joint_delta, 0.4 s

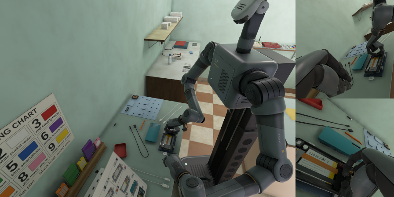R joints 20 27 -86 107 -10 -100 120, 345 -23 845, -1 1 -100, 85 -53 -1, 2, tips 17 33 108, 25 59 109, 6 45 64, -13 42 57. L joints -12 35 12 90 -81 84 93, 408 284 981, 7 -43 -90, -34 84 -43, 0, tips 16 -41 123, 24 -52 125, 6 -50 124, -13 -52 121. Torso joints 797. Base. Camera 530 687 1687, -3 -80 -60, -100 6 -3

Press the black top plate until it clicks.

R500501503509500493496502t500499500i500501500m500499507r500498507 L500500500500500500500501t500498499i500502499m500501500r500500500 B500500500
